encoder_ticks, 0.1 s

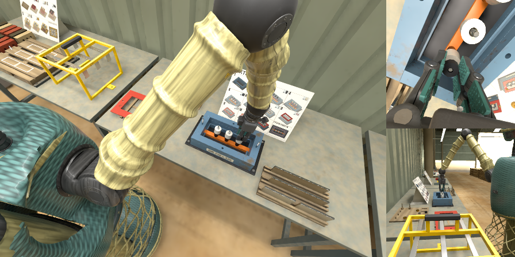R joints 160 29 -37 117 -17 -29 -122, 481 -637 122, 1 0 -100, 100 3 1, 23. Torso joints 650. Base. Camera -53 -471 863, 56 9 -82, 23 -97 5
3864,2378,1623,3384,1855,1712,656,23,650,0,0,2048

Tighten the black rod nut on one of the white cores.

3819,2328,1604,3383,1997,1722,843,0,649,0,0,2048
